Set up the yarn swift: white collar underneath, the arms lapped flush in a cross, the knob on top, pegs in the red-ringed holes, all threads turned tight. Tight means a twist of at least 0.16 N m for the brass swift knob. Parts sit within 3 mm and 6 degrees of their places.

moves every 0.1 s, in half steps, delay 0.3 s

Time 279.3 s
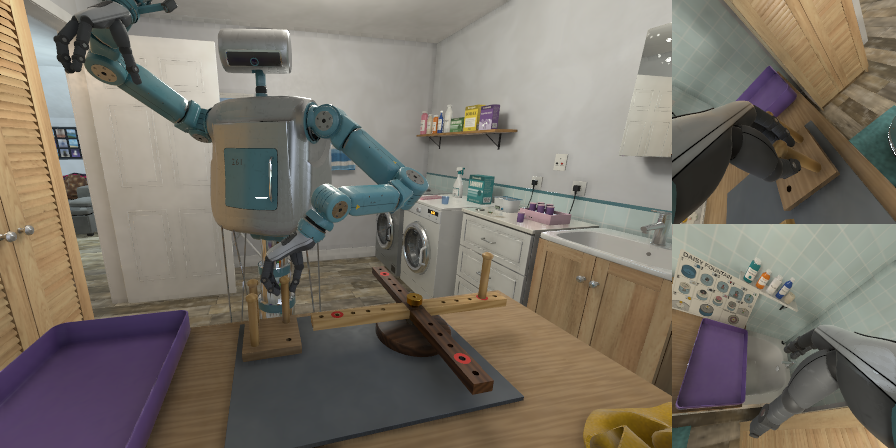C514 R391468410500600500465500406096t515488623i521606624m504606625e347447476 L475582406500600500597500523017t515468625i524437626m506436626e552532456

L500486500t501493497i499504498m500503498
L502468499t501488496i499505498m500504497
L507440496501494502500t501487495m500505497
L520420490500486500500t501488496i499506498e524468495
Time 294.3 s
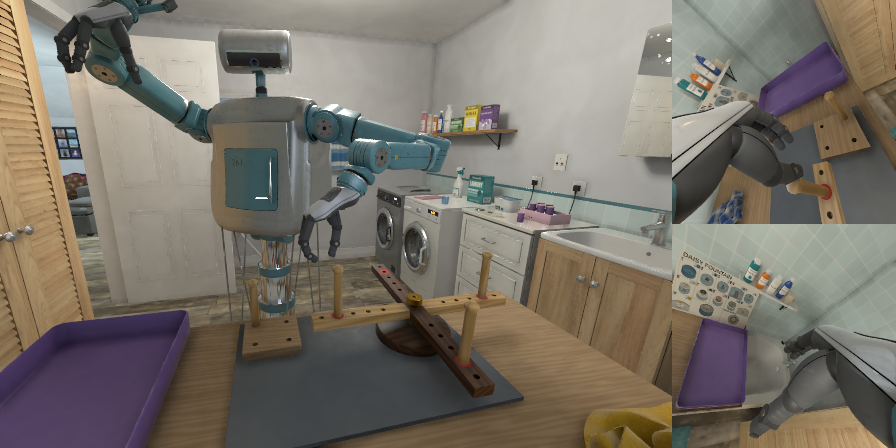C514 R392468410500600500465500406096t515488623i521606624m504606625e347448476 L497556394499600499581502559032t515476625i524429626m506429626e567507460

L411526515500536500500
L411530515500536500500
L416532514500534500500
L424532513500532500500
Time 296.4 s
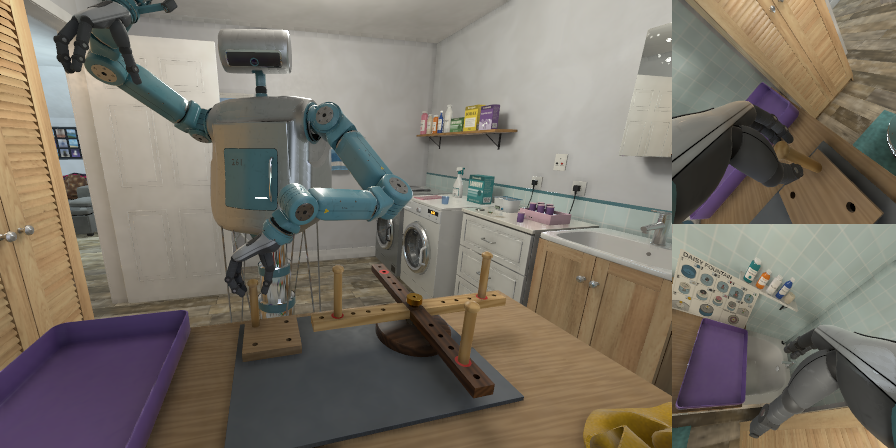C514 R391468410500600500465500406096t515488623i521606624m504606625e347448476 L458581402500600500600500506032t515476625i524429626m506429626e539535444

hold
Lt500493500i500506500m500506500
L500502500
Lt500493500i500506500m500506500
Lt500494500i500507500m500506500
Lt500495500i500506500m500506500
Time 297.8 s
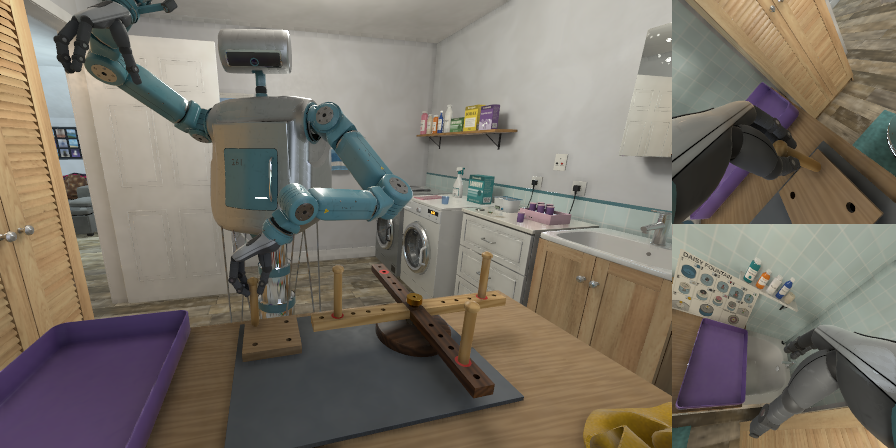C514 R391468410500600500465500406096t515488623i521606624m504606625e347448476 L458581402500600500600500506011t515467625i524441626m506440626e539535444

L591470549502506499500i498507498
L596478554502506499500
L595480554500506500500
L577482545500506500500
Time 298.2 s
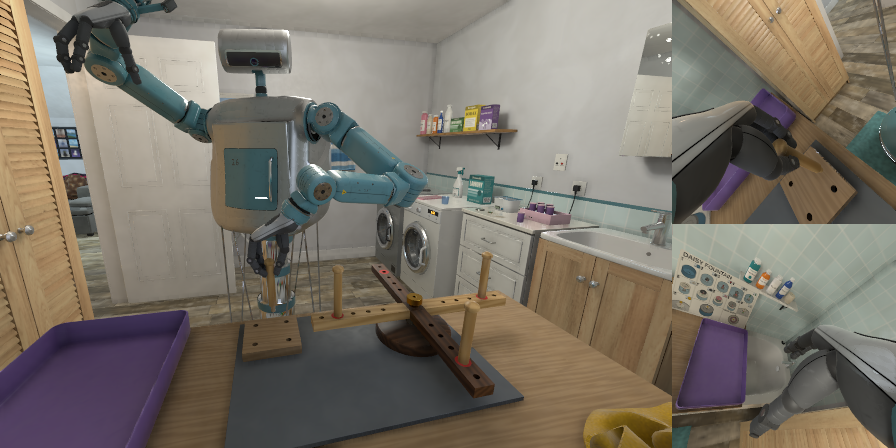C514 R391468410500600500465500406096t515488623i521606624m504606625e347448476 L470571408500600499600500504010t515465624i525441626m507440625e549528447

L557486535502506499500
L545492530503506501500e496322468
L549492529502504499500
L566488530499502498500
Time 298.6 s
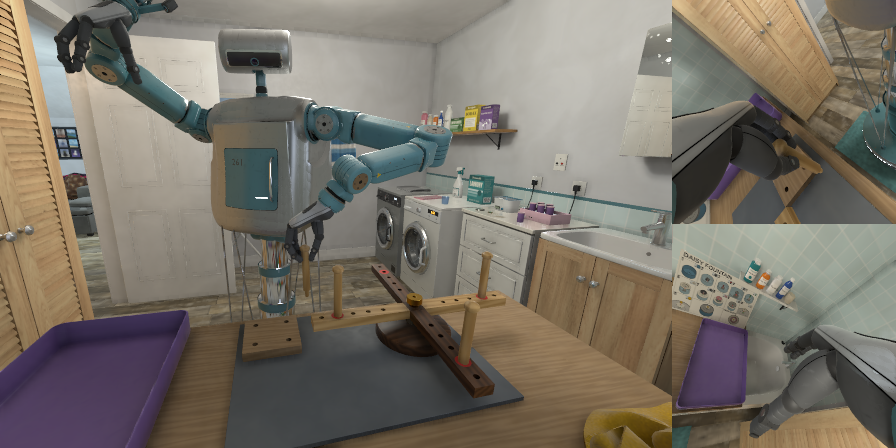C514 R392468410500600500465500406096t515488623i521606624m504606625e347448476 L487566418499600499600501500010t515465624i524441626m507440625e567503455

L579486538
L588486548500504500500
L595486554502506499500
L597486556502506499500
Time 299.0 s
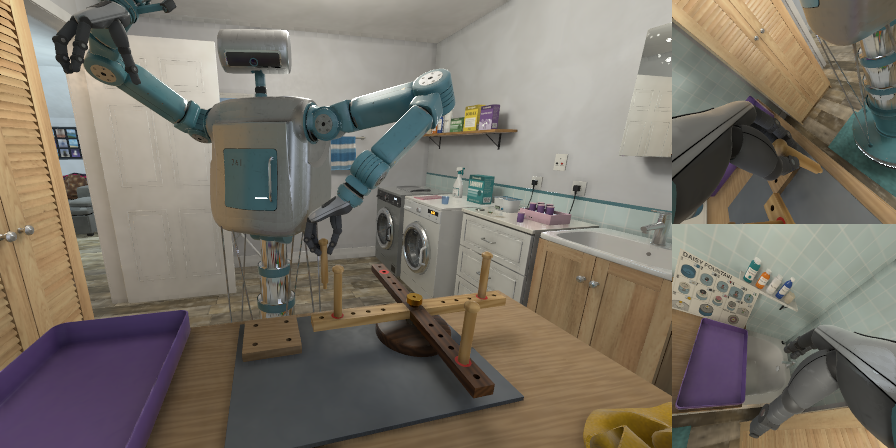C514 R391469409500600500465500406096t515488623i521606624m504606625e347448476 L497565424500600500600500497010t515465624i524441626m507440625e566471453

L600486557502506499500e513474588
L597488556502508499500e510484585
L593492555502508499500e506490578
L574498544502506499500e503498558
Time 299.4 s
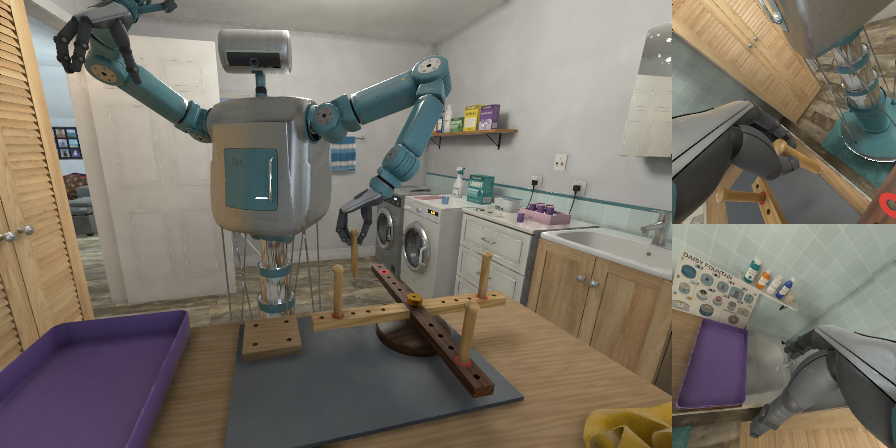C514 R391469410500600500465500406096t515488623i521606624m504606625e347448476 L519561435500600499600500494010t515465624i524441626m507440625e568460467

L551502528
L528504516
L511504507501502497500
hold
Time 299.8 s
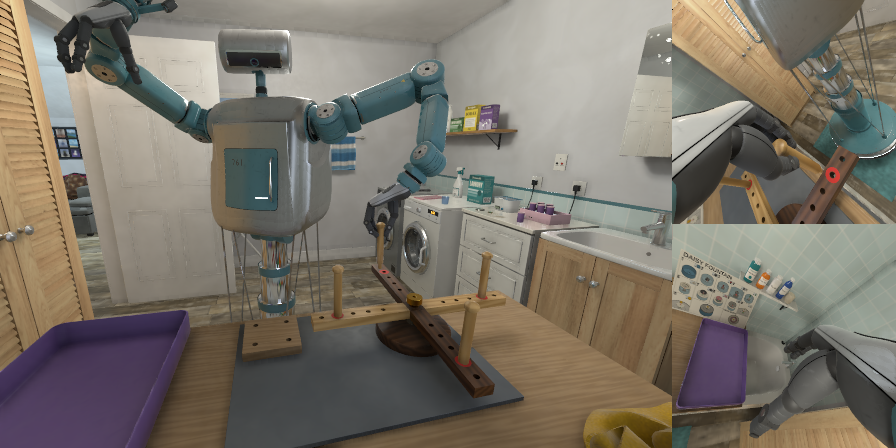C514 R391468410500600500465500406096t515488623i521606624m504606625e347448476 L536560445499600499600501490010t515465624i524441626m507440625e569458484

hold
hold
L501502497
L501506497503500503500
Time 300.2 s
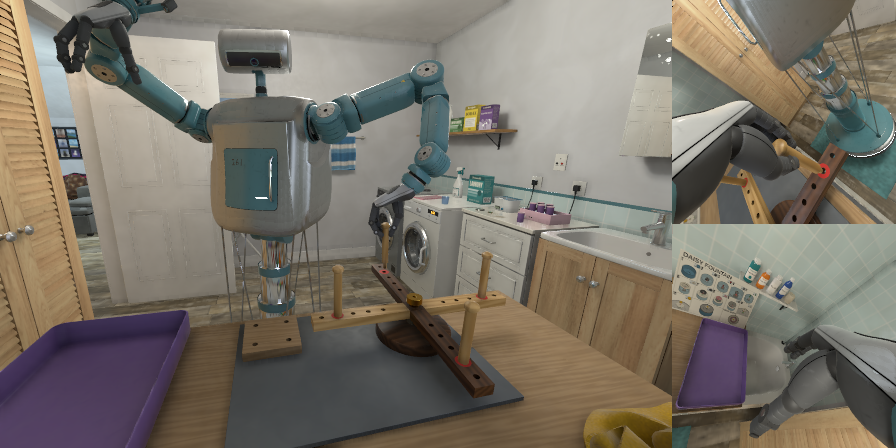C514 R391468410500600500465500406096t515488623i521606624m504606625e347448476 L538560447500600500599500489010t515465624i524441626m507440625e569458485

L501510497
L501512496506500505500
L503512497
L501512497
L500512500
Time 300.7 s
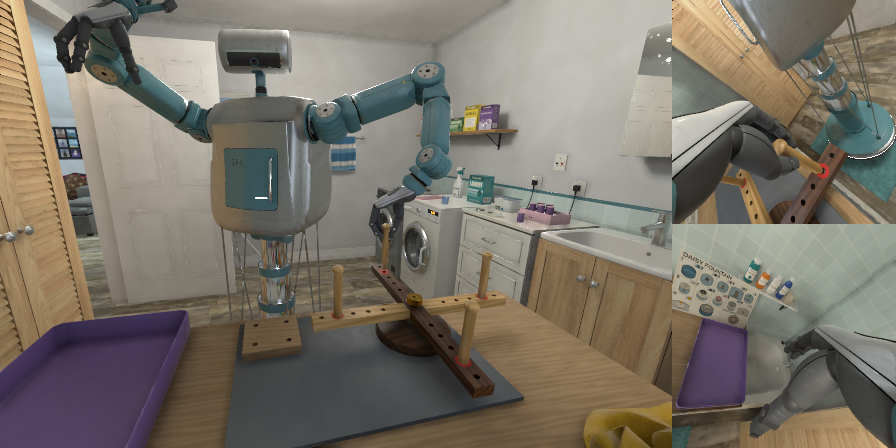C514 R391468410500600500465500406096t515488623i521606624m504606625e347448476 L538561446499600501599502489010t515465624i524441626m507440625e570460484

L501512502
L500512500
L500510500
L500510500
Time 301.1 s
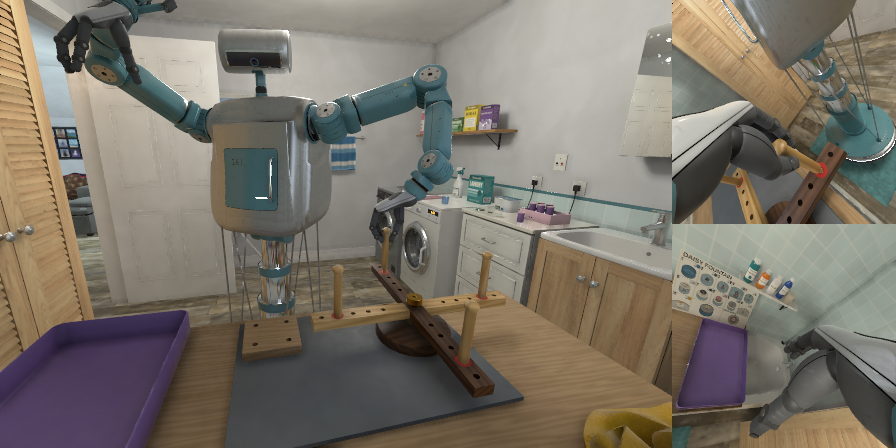C514 R391468410500600500465500406096t515488623i521606624m504606625e347448476 L539564446497600503599503489010t515465624i524441626m507440625e571462482

L501512502
L501512502
L500512500
L499512498
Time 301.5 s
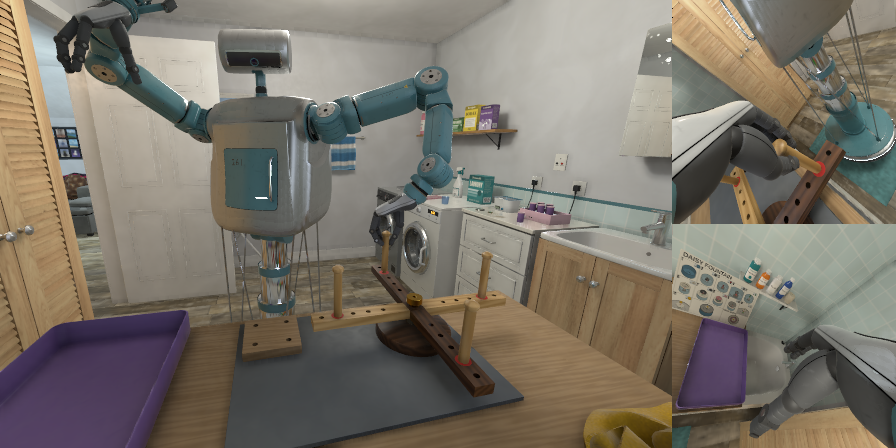C514 R391468410500600500465500406096t515488623i521606624m504606625e347448476 L539566446497600503599503489010t515465624i524441626m507440625e571464481

L500510500
hold
hold
hold
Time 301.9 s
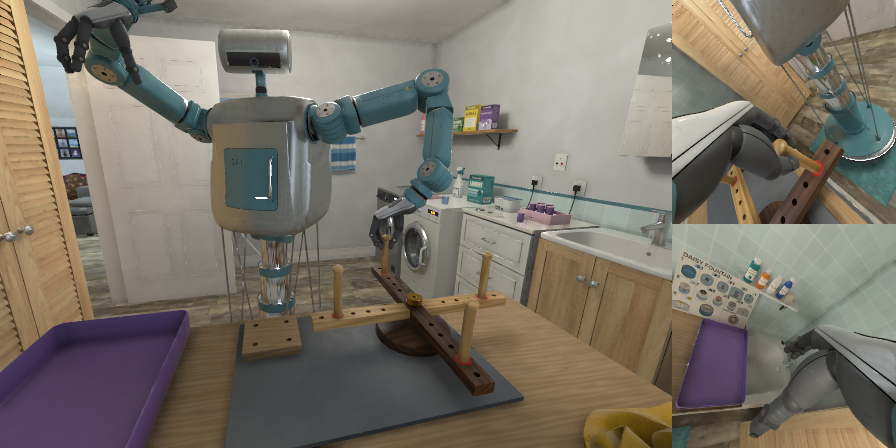C514 R391468410500600500465500406096t515488623i521606624m504606625e347448476 L539569446497600503599503489010t515465624i524441626m507440625e572465480

L500498500t500494499i499503499m500503499
Lt500501500i500501500m500501500
L500498500i500499500m500499500
L500496500t500501500i500498500m500498500
Lt500501500i500497500m500497500
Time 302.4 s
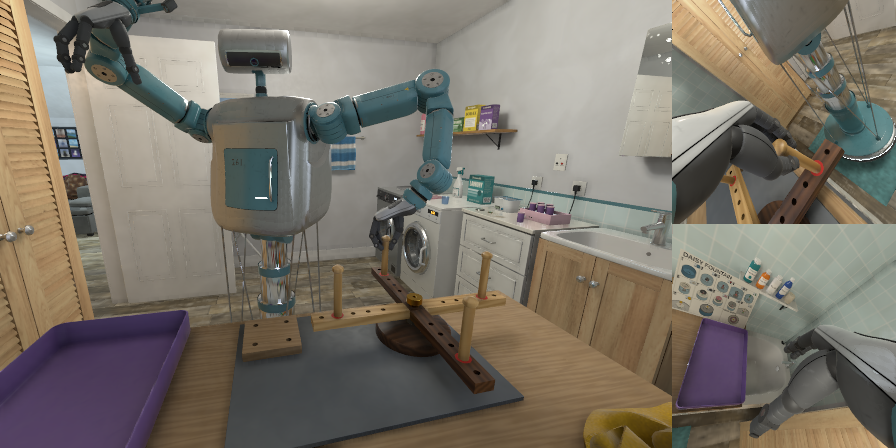C514 R391468410500600500465500406096t515488623i521606624m504606625e347448476 L539569446497600503599503489010t515466624i524441626m507440625e572466480

L500496500t500502500i500497500m500497500
Lt500508500i500491500m500492500
L500496500t500513500i500487500m500488500
L500484500t500513500i500487500m500488500
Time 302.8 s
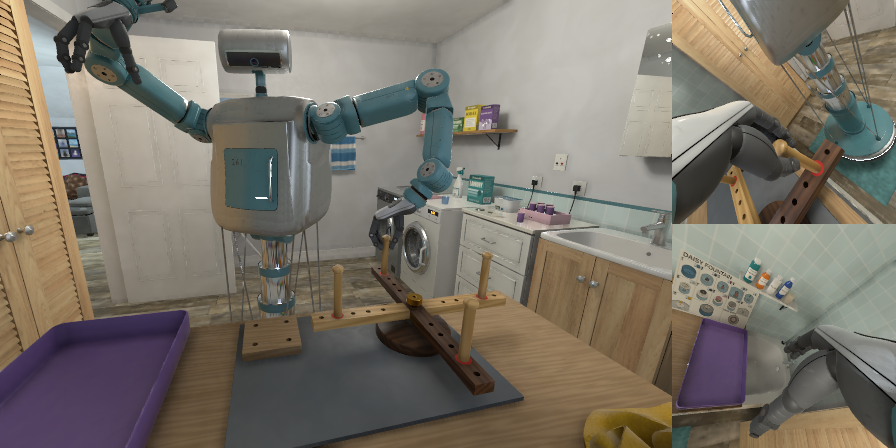C514 R391468410500600500465500406096t515488623i521606624m504606625e347448476 L539569446497600503599503489014t515468625i524439626m507438626e572465480

L501466497
L503438495
L503414491
L504404478e488470542
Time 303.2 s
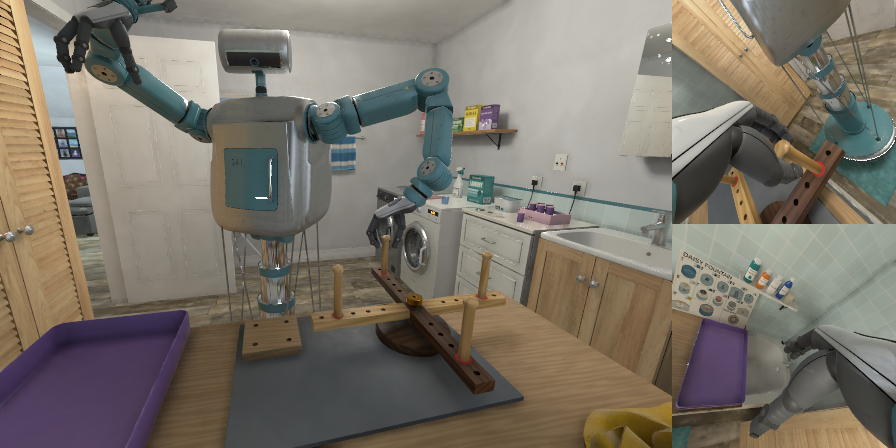C514 R391468410500600500465500406096t515488623i521606624m504606625e347448476 L539568446497600503599503489033t515476625i524429626m507429626e571464481

L505410469
L508438470
L505466477
L502486487
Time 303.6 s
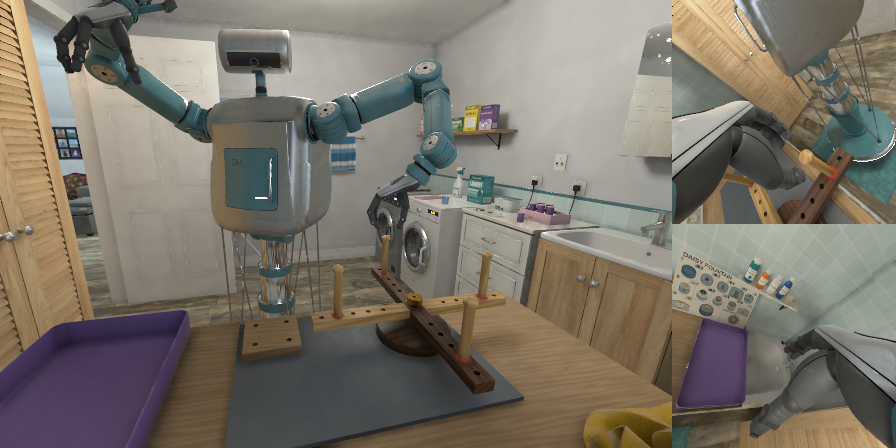C514 R391468410500600500465500406096t515488623i521606624m504606625e347448476 L539551444498600503599503489044t515483625i524423626m507424626e569457488

hold
hold
hold
hold
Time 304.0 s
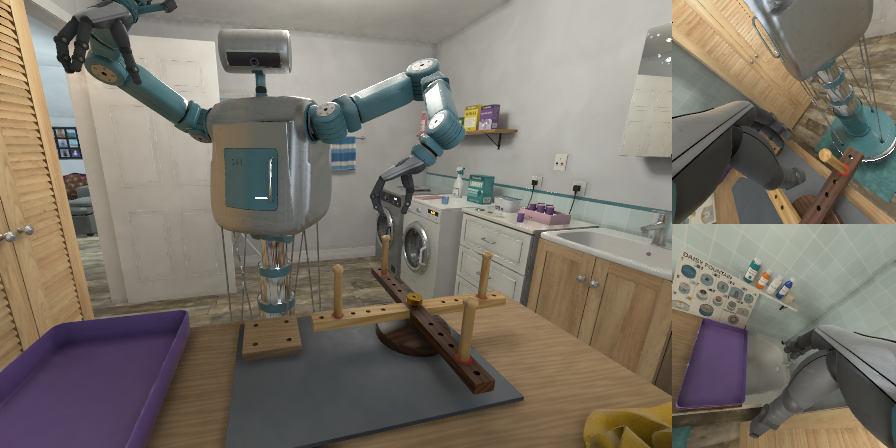C514 R391468410500600500465500406096t515488623i521606624m504606625e347448476 L540542439497600503599503489044t515483625i524423626m507424626e568456490

hold
hold
hold
hold
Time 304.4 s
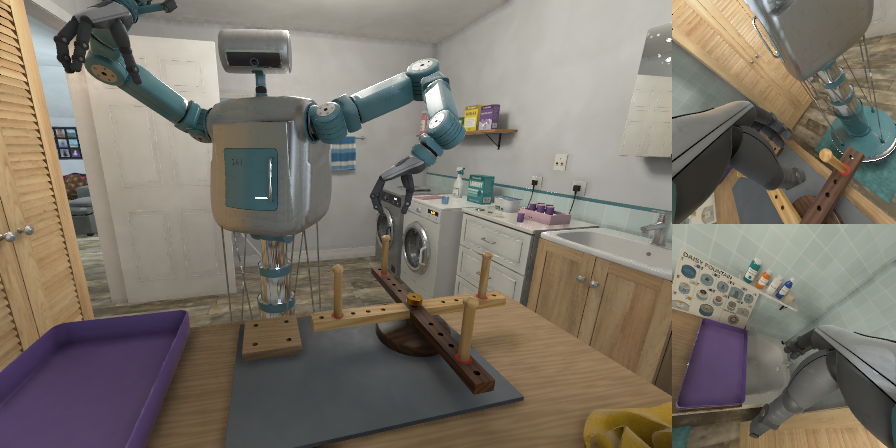C514 R391468410500600500465500406096t515488623i521606624m504606625e347448476 L540542439497600503599503489044t515483625i524423626m507424626e568456490

hold
hold
hold
hold
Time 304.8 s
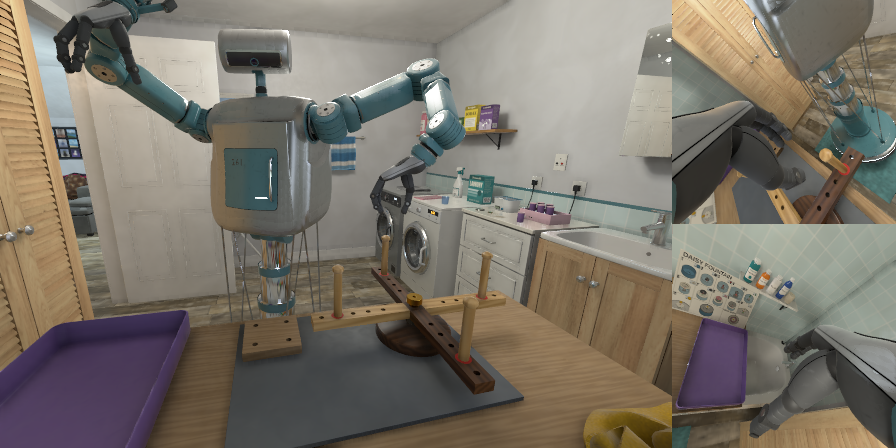C514 R391468410500600500465500406096t515488623i521606624m504606625e347448476 L540542439497600503599503489044t515483625i524423626m507424626e568456490

done
